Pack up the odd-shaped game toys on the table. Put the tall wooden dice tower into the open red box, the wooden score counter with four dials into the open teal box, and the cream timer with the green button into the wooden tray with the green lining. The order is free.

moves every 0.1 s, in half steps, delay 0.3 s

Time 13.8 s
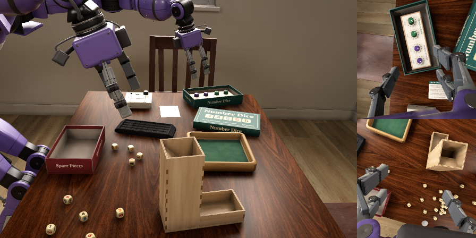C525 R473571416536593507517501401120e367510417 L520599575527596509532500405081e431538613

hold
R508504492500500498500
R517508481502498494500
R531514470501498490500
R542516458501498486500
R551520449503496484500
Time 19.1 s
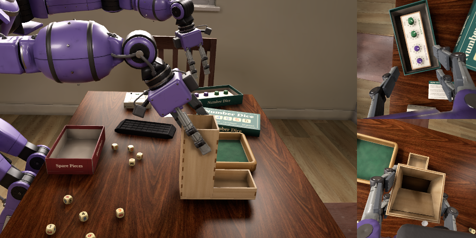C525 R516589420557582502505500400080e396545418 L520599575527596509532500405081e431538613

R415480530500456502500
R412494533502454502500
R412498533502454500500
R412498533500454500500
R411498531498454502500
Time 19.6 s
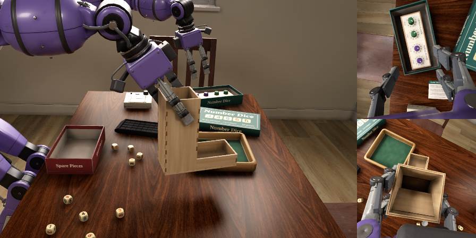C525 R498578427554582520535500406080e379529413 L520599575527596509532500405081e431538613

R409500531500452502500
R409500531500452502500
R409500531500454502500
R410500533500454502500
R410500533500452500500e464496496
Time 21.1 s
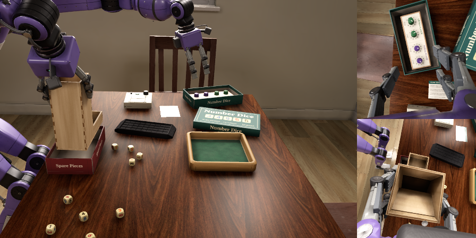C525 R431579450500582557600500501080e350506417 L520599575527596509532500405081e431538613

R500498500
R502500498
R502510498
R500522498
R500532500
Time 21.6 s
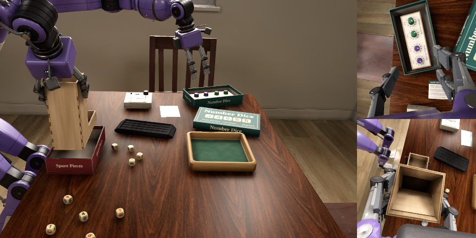C525 R429580451498582558600500504080e349506417 L520599575527596509532500405081e431538613

R500536500
R500538498
R500536498
R500534500
R500530500
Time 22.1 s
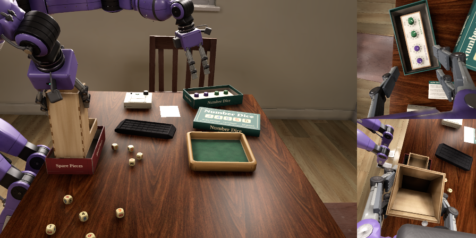C525 R430589451498582558600500504080e352508416 L520599575527596509532500405081e431538613

R498524500
R498516500
R500508500
hold
hold
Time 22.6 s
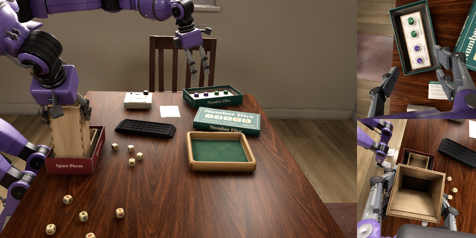C525 R430597450498582558600500504080e354510415 L520599575527596509532500405081e431538613

R500502500500500500526
hold
hold
hold
hold
hold
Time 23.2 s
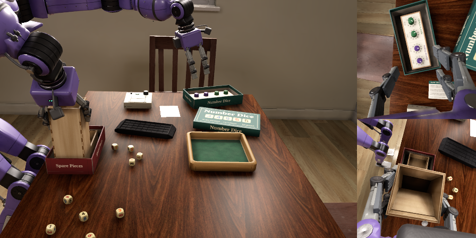C525 R430597451498582557600500504080e354510415 L520599575527596509532500405081e431538613

hold
hold
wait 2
R500486492 L499494510
R501472480 L497484520
R502452468 L498472536
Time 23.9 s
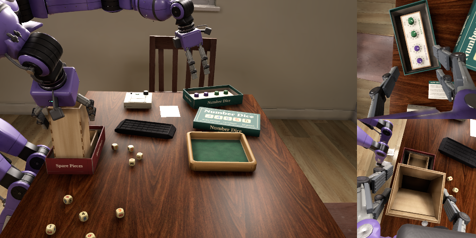C525 R430597451498582557600500504106e355510415 L520599575527596509532500405081e431538613

R500438464498500500523 L496466548
R496444492492500500500 L495458562
R492462534488500501500 L494452570
R492490573484500501500 L493454566
R493516592482500499500 L495464554
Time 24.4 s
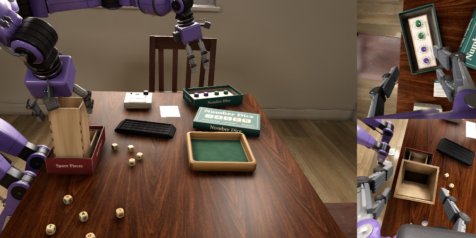C525 R430585444498583556600500504106e350507416 L519592584527596509532500405081e428534621

R497526600482500499500 L498474538
R503526600484500499500 L499482524e493486512
R507528602484500499500 L501490512
R507528602482498499500
R509528602482498501500
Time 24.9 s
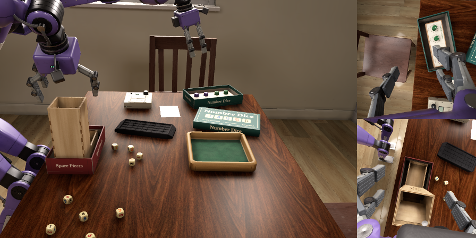C525 R428586466498591542600500504128e353505417 L518582599527596509532500405081e424530629

R513528599484500501500 L500502500
R517526595486502499500e630640497
R521524595486502497500e642638529
R523526597484500499500e649622562
R527526599482500499500e645596589
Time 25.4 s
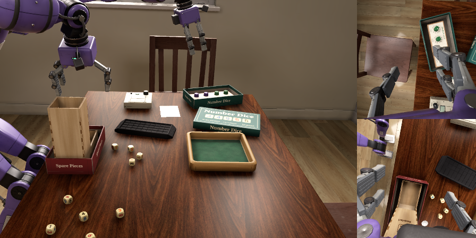C525 R431594494498597526600501504128e382531414 L518581600527596509532500405081e424530629

R531526599482500499500
R531526599482498499500
R533528596484498499500
R537528594484500499500
R541526592482500499500e568496619
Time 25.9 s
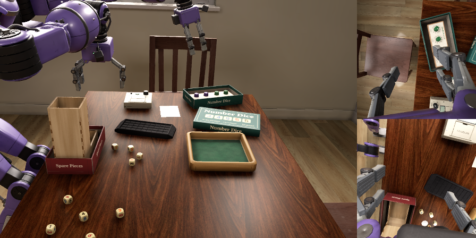C525 R438601521499600509600501504128e420556439 L518581600527596509532500405081e424530629

R543526592484500497500e558468617
R547526590484500497500e546466616
R549526588484500499500e534482616
R550524580486498499500e524474613
R548524570488498499500e515476603
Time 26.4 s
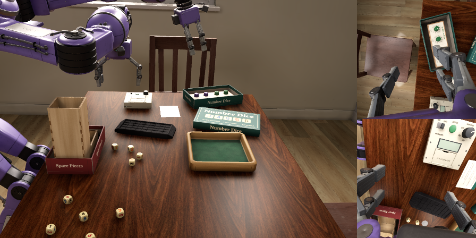C525 R449608547500600491600500504128e438555473 L518582600527596509532500405081e424530629

R539516552492500498500
R526512533496500498500
R515506515498500498500
L500500498
hold
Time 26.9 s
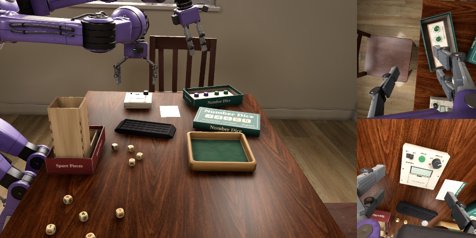C525 R461614566500597478600501504128e442551498 L518582600527596509532500405081e424530629

R500502498502500500500
hold
R500510500 L500500500
R498522500
R498540500
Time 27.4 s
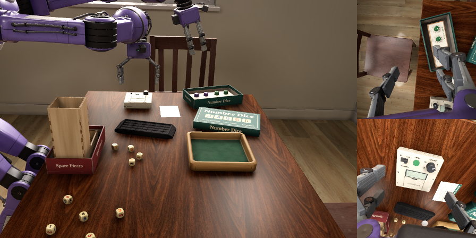C525 R462614567501597477600500505128e442551499 L518581600527596509532500405081e424530629

R498550500
R498550498
R500540500
R500532500
R500524500
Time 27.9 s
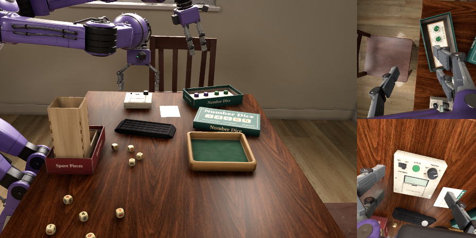C525 R462624567501597477600500504128e442557499 L518581600527596509532500405081e424530629

R498514500
R500506500
hold
R500500500500500500462
hold
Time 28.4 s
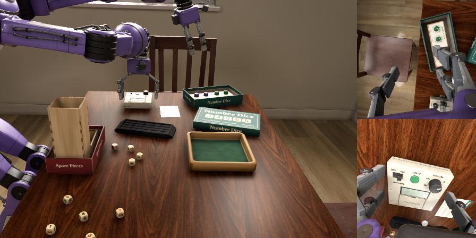C525 R462630567501597477600500505128e441560500 L518581600527596509532500405081e424530629

hold
hold
hold
hold
hold
hold
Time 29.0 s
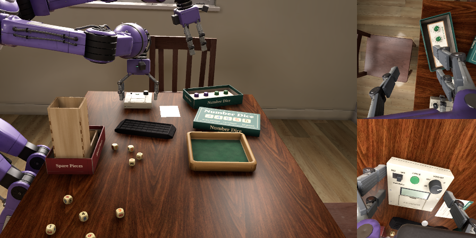C525 R462630567501597477600500505111e441561500 L518581600527596509532500405081e424530629

hold
hold
R500484500
R500466500
R502440498e504462496
R506424492500496500500e503454488
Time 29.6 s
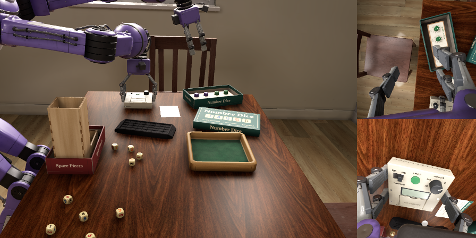C525 R462629567501597477600500505109e441560499 L518582600527596509532500405081e424530629

R524434465500482500500e502458468
R545460436500470500500e499470442
R556484419500466502500e496482432
R560498415500462500500e492490428
R560502413498460500500e488492429
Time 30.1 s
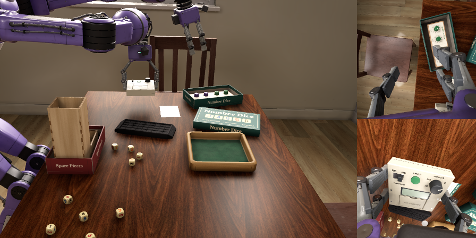C525 R467614559504598478598500518109e442550491 L518581600527596509532500405081e424530629

R560500413498462500500e484490431
R560502413500462500500e483492433
R560502415500460498500e481492437
R560502413500460498500e479494439
R560500415500462500500e477494443
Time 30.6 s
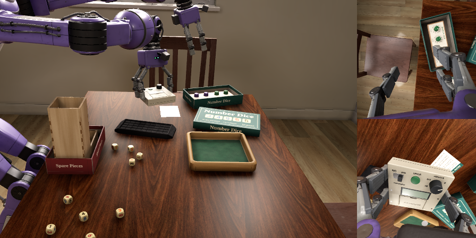C525 R484614535511598481585500553109e438548472 L518581600527596509532500405081e424530629

R560500415500462500500e482496455
R560498415500460498500e480498455
R560500413500460498500e480500459
R560500413500462498500e484498469
R560498415500462498500
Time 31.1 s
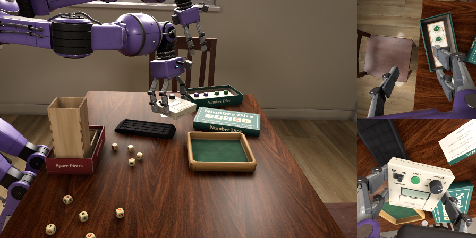C525 R501615511518598487559500581109e433547457 L518581600527596509532500405081e424530629

R558500415498460498500
R560502415498460500500
R560504415500462500500
R554506423500464498500
R549508431500468498500
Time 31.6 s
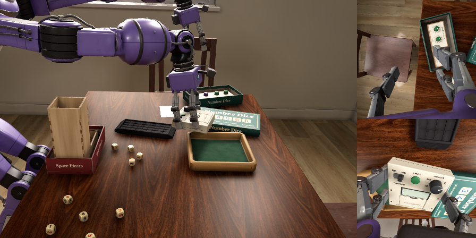C525 R518615487521598495524500597109e430548452 L518581600527596509532500405081e424530629

R535506450498476498500
R522504469498484498500
R511502487
hold
hold
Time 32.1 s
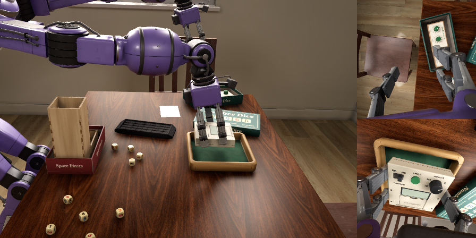C525 R529617470522598501498500600109e432552457 L518581600527596509532500405081e424530629

hold
R500508502
R500520504
R500530504
R500534502
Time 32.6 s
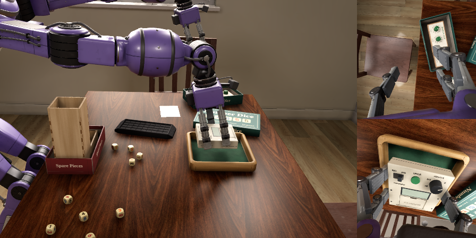C525 R530618469522597501497500600109e433552458 L518581600527596509532500405081e424530629

R500530500500498498500e500508500
R500524500
R498518500
R498516502
R500508500
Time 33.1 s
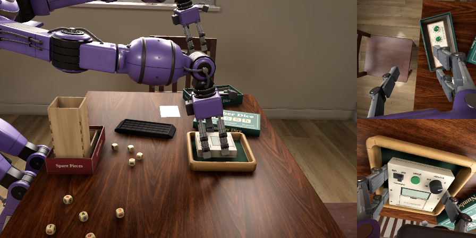C525 R530626470523597501497500600109e433556458 L518581600527596509532500405081e424530629

hold
hold
hold
R500500500500500500513
hold
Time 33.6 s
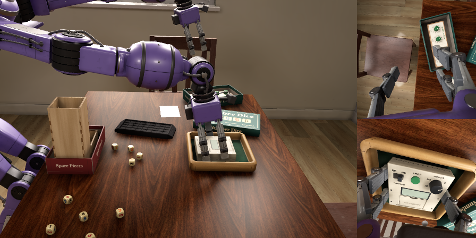C525 R530629470523597501496500600109e433557459 L518581600527596509532500405081e424530629

hold
hold
hold
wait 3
R502494500
R502482500
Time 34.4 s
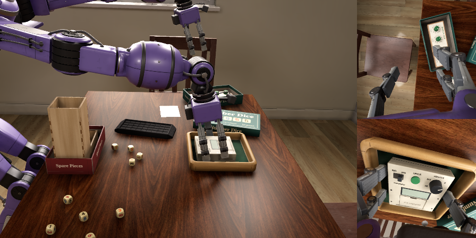C525 R530629470523597501496500600123e433557459 L518581600527596509532500405081e424530629

R500462500
R498442500
R498430500
R500428500
R500440502
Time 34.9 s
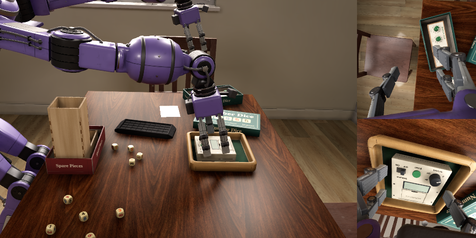C525 R530621470523597501496500600123e432553457 L518581600527596509532500405081e424530629

R500456500
R500476498
R500490500
hold
hold
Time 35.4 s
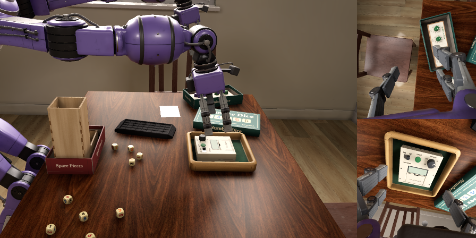C525 R530606470523597501496500600123e432547456 L518581600527596509532500405081e424530629

hold
hold
hold
hold
hold
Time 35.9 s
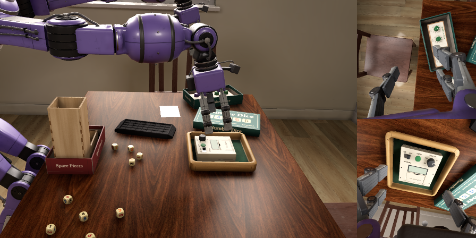C525 R530606470523597501496500600123e432547457 L518581600527596509532500405081e424530629

hold
hold
hold
hold
hold
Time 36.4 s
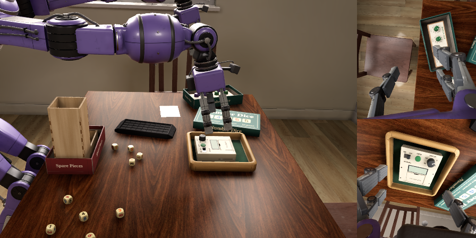C525 R530606470523597501496500600123e432547457 L518581600527596509532500405081e424530629

done
